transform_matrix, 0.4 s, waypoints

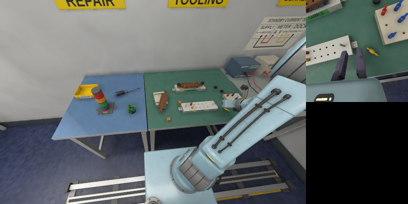R 379 -333 92, 71 -5 -70, -8 -100 -1, 22. Base. Camera 17 177 586, 64 -6 -77, -10 -100 0
matrix: 0.700 -0.081 0.710 0.379 -0.061 -0.997 -0.053 -0.333 0.712 -0.006 -0.703 0.092; gripper: 0.022
base: 0.000 0.000 0.000

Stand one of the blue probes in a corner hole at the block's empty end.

matrix: 0.662 -0.495 0.563 0.368 -0.378 -0.869 -0.320 -0.423 0.647 -0.001 -0.762 0.091; gripper: 0.025
